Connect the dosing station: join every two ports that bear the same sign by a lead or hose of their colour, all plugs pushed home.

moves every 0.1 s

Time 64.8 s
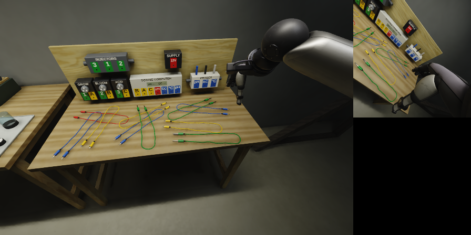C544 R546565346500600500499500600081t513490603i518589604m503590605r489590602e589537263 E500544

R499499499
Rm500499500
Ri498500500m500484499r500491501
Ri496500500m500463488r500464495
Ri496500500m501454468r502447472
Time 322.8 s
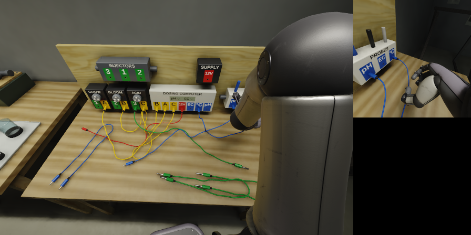C548 R572616351496578562600507497013t514522590i514557592m506536562r492534555e534520286 E488548

hold
R485503500502492500500
R469506501504483500500
R448510502507473501500
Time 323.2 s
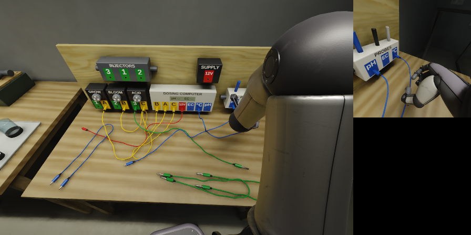C548 R568618351492577563600507504013t514522590i514557592m506536562r492534555e537519285 E488548

R435510502509466501500
R424509501509461501500
R420508499508459501500
R418506495506459500500
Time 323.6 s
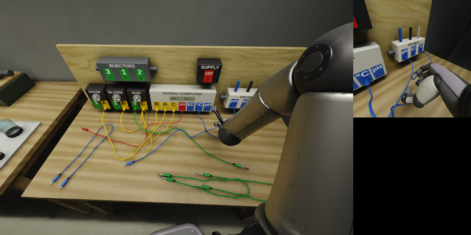C548 R548620351469572562592506539013t514522590i514557592m506536562r492534555e547522287 E488548

R418505491504460498500
R418504487503460496500
R418504484502460494500
R419504480502460493500
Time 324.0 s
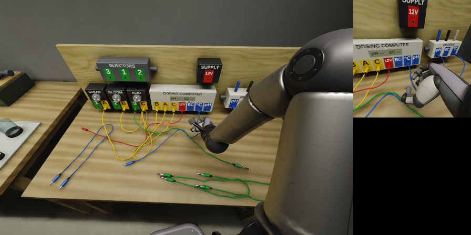C548 R516622347443571542560500580013t514522590i514557592m506536562r492534555e546524290 E488548

R420505476501460493500
R421507472501460492500e473504507
R423509469500460492500e471505507
R425512466499459491500e472507508
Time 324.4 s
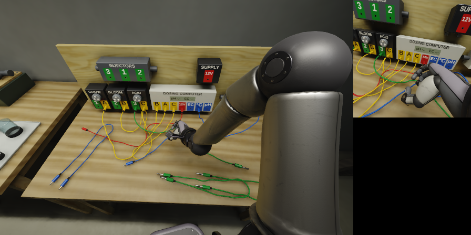C548 R490625338436576515518496598013t514522590i514557592m506536562r492534555e538526293 E488548

R429515464498460491500
R434519464498461491500
R441524467498465492500
R454529474498475495500
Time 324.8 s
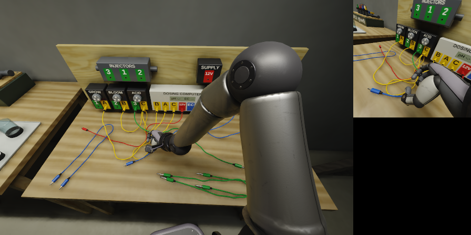C548 R467631325444582486473498596013t514522590i514557592m506536562r492534555e529530296 E488548

R467532482498486497500
R482524490
R492513495
hold
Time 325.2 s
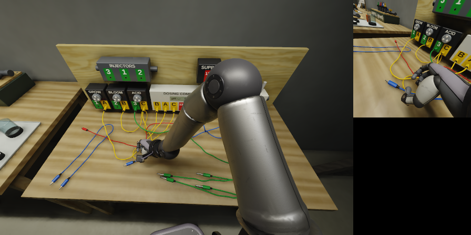C548 R459639320449583478461501592013t514522590i514557592m506536562r492534555e523538300 E488548

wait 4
R500500500
hold
hold
R490507497501499500500
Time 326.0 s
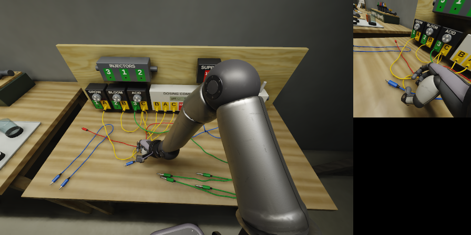C548 R459640320449583478462501592013t514522590i514557592m506536562r492534555e523538301 E488548

R480513493
R474519491501498500500
R475519491
R482519494
